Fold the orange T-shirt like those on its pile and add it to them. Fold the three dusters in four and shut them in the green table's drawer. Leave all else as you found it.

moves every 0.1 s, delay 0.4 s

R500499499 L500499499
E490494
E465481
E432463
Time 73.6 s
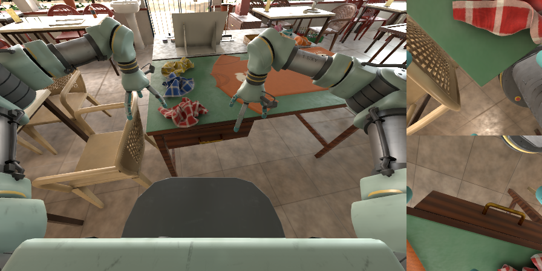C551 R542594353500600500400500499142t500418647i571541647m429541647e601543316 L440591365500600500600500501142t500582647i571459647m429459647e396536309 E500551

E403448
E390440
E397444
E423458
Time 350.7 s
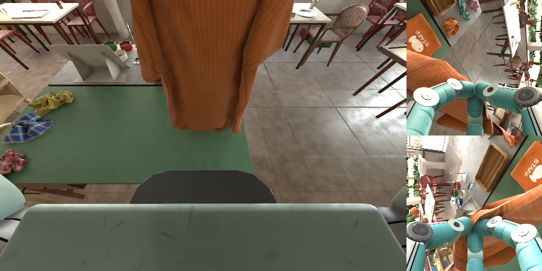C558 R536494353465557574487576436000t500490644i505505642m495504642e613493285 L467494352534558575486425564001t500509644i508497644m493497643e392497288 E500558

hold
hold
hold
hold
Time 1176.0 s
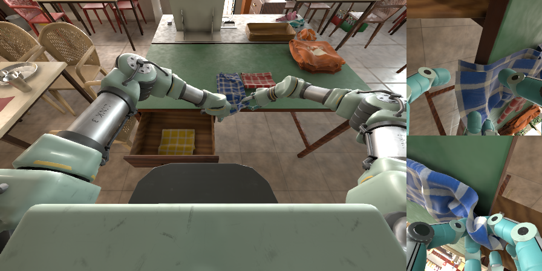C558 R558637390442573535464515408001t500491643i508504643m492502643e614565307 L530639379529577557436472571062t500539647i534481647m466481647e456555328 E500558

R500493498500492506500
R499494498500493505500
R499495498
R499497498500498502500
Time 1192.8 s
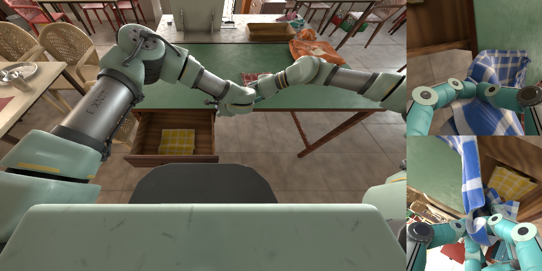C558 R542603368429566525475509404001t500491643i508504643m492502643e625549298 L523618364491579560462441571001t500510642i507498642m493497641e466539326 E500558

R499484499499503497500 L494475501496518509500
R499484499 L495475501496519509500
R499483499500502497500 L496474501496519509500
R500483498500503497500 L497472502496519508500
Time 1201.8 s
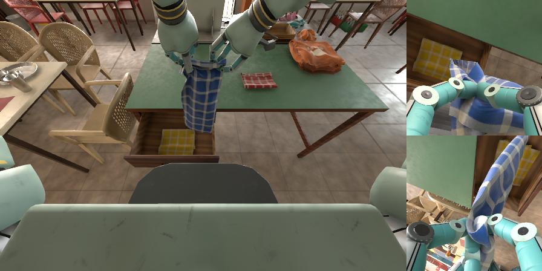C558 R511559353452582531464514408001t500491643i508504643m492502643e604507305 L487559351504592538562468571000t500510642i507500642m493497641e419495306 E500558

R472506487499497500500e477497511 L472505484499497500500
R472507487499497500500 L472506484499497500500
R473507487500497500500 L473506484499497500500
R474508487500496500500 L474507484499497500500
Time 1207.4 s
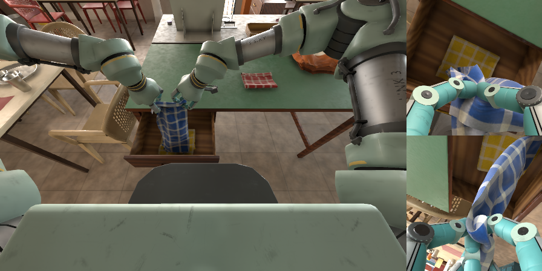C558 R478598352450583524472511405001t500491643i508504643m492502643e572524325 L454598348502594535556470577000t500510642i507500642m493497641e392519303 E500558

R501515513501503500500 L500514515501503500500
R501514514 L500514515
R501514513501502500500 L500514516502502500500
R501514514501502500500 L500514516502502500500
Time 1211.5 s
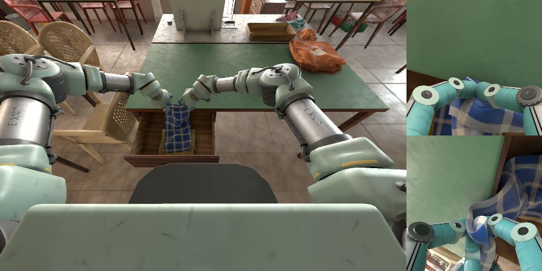C558 R474638388453580538460519410001t500491643i508504643m492502643e554561329 L450639386505590544564464568000t500510642i507500642m493497641e404549317 E500558

hold
R502497495 L501497495
R502496491 L500495492
R502494486 L500493486499500500500
R502493482499500500500 L500493483
R502494479 L500494480498500500500
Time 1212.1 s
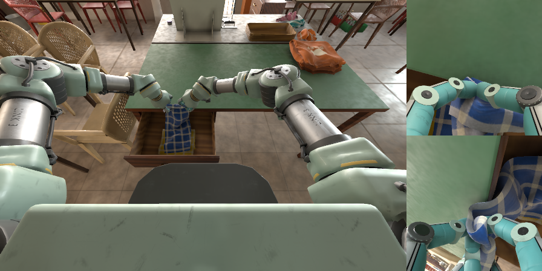C558 R474639388453580538460520410001t500491643i508504643m492502643e554561328 L450639386505590544564464568000t500510642i507500642m493497641e404550317 E500558

R502496478498500500500e505493501 L499497479
R502499478 L500498479
R502501479498499500500 L500501478499499500500
R503503478 L500502478498499500500
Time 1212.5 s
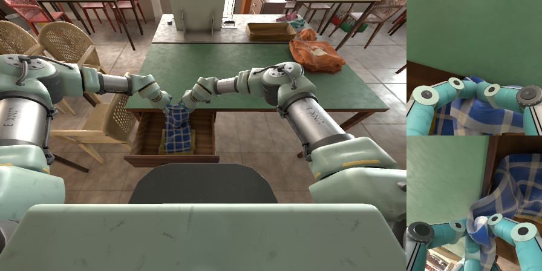C558 R474638385453580538461519410001t500491643i508504643m492502643e556559329 L450638383505590543564464568000t500510642i507500642m493497641e403549316 E500558

R503504479 L500504478
R503506479499499500500 L500505478
R503507479498499500500 L500506478499499500500e495502497
R502508479 L500507479498499500500
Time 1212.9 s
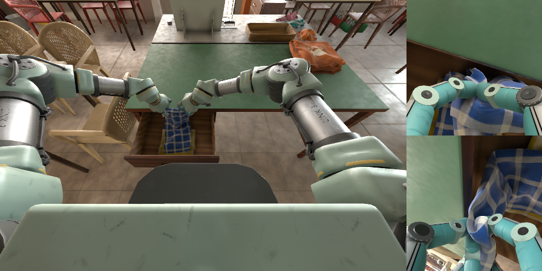C558 R474638379453580536461518410001t500491643i508504643m492502643e558557329 L450638377505591542564465568000t500510642i507500642m493497642e400548314 E500558

R502508479498499499500 L500507480
R503508480 L500507480
R503508481 L500508480499500500500
R503510481499499500500 L500509480498500500500
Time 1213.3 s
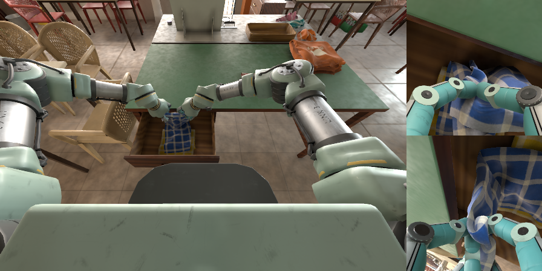C558 R475640373452581535462516409001t500491643i508504643m492502643e561558329 L450640370505591541563466569000t500510643i507500642m493497642e397549313 E500558

R503511481e501509499 L500510481
R503512481498500500500 L500511481
R503512481 L500512482499500500500
R503513482 L500513482
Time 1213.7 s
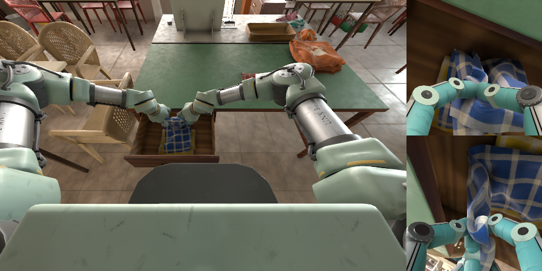C558 R475642366452582533463515408001t500491643i508504643m492502643e562560329 L450643364505592539563467570000t500510643i507500642m493497642e396550312 E500558

R503514483499500500500 L500513483498500500500
R503515484499499500500 L500513484
R503515485498499499500 L501514484498500500500
R503515486 L501515485
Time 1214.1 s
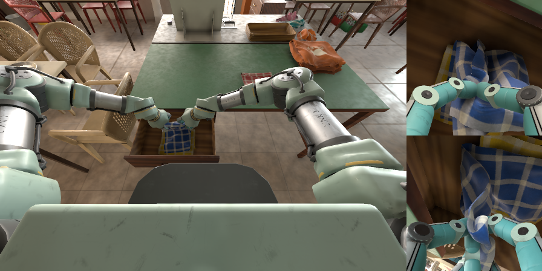C558 R475646361452582532463514408001t500491643i508504643m492502643e563563328 L450646358505592538563468571000t500510643i507500642m493497642e395552311 E500558

R503515486498499499500 L500515486498499500500
R503516486 L500515486e502510500
R503517487498499500500 L500515487498499500500
R503517489 L501516487
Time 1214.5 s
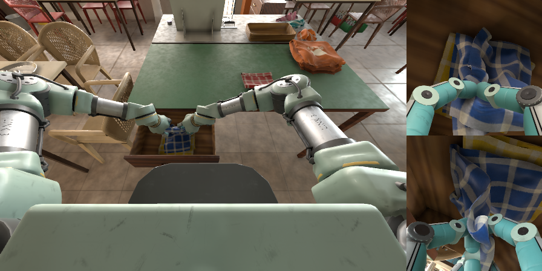C558 R475651356452582530464513408001t500491643i508504643m492502643e564568327 L451651353505593536563469571000t500510643i507500642m493497642e394556310 E500558

R503518490499499500500e497512497 L500517488498499500500
R502515491499499499500 L500515490
R502512492 L499512492
R502507495
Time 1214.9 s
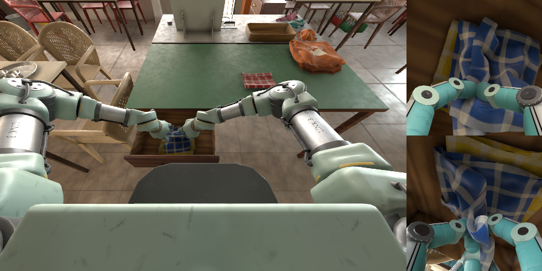C558 R476656352452583528465511407001t500491643i508504643m492502643e564572326 L451656349505594535562470572000t500510643i507500642m493497642e395559310 E500558

hold
L500500498
hold
R502500499500500500500
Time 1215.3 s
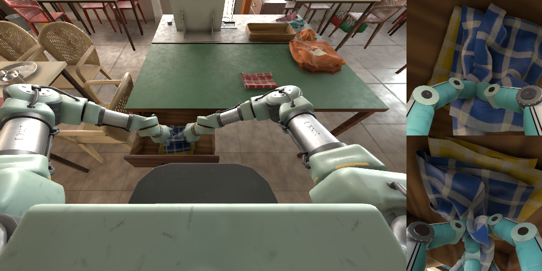C558 R476662349452584526466510407001t500491643i508504643m492502643e563575325 L451662346504594533562471573000t500510643i507500642m493497642e395564310 E500558

hold
R502500498 L499500498
R502501497 L499501496
R501503495499500500500 L498503494499500499500
R501506493 L498505492
R501508492 L497507491
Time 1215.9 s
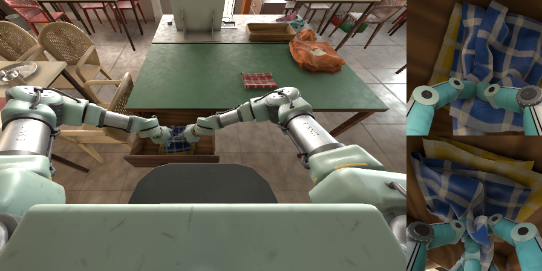C558 R476663349452584526466510407001t500491643i508504643m492502643e563576325 L451663346504594533562471573000t500510643i507500642m493497642e395564310 E500558

R501510491499499499500 L497509491499500500500
R501510492 L497509491498500500500
R502510492498500499500 L497510492
R502510493498500500500 L498509493498500500500
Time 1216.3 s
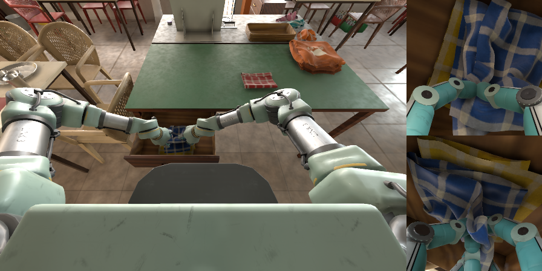C558 R475664347452584525466509406001t500491643i508504643m492502643e563577325 L451664344505595532562472573000t500510643i507500641m493497642e395565309 E500558

R502509495 L498508494
R502506497 L498505496
R502503498 L498503497499500500500i472512477
hold
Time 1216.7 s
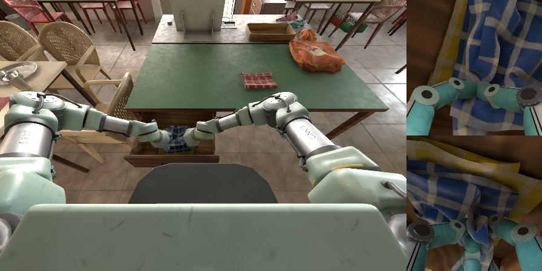C558 R475667345452584524467508406001t500492643i508504643m492502643e563580324 L450668342505595531562473574000t500510643i507500641m493497642e394567308 E500558

hold
hold
Lm528514477
Li472512476
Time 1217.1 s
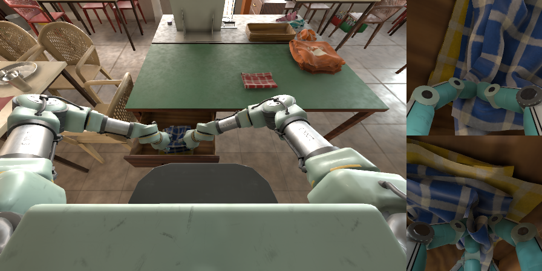C558 R475669344452585523467507406001t500492643i508504643m492502643e563582323 L450670341505595530562473574000t500510643i507500642m493497642e394569308 E500558

R503499499500501499500
L500499499500501500500t500478485
R502499499500502498500i470484474m529486475
R502499499500502498500t500519487i473485477m527487478 L499498499499502499500t500480487i474511479m526513479
R502499499500503498500t500514492i479488485m521491486 L499498499499503499500t500483490i477509483m523511483
R502499498500503498500t500511494i482490488m517493489 L498498499498503499500t500484491i478508485m521510485
R502499498500503498500t500506497i488493493m512496494 L498499498498503500500t500489495i484504491m515507491
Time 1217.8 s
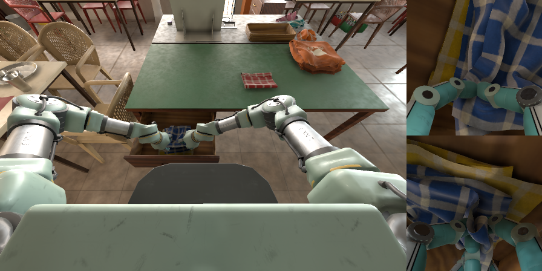C558 R475670344452585523466507406001t500492643i508504643m492502643e562582323 L450670341506595529562474574001t500510643i507500642m493497642e394569308 E500558

R502499497499503497500t500497501i499500499m500503500 L498499498497503500500t500501500i499496500m502499500
R503499496496502495500t500490503i508505502m492507503 L496499496495502500500t500508503i509490504m492493504
R504498494492500493500t500490503i508505502m491508503e484481507 L494498495492501500500t500510502i511489504m490492504
R504496493490499492500t500489502i512507502m488509503e481476509 L492496494490501500500t500512503i514488505m488491504e499492501
